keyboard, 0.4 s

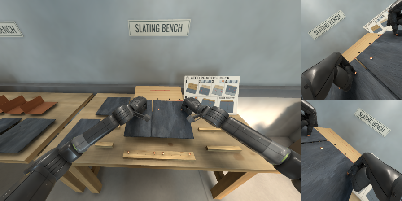R 199 399 493, -16 83 54, -25 -56 79, 0, tips 21 44 80, 17 48 125, 6 44 75, -10 40 66, -22 38 60. L -37 399 505, 21 82 53, -30 57 -77, 0, tips 21 -44 80, 17 -47 124, 6 -44 74, -10 -40 66, -22 -39 60. Base. Head 3 28. Camera 1329, 0 56 83, 100 1 0

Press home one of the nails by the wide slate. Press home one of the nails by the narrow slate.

R> d2 f10 w5 j1 L> f11 w2
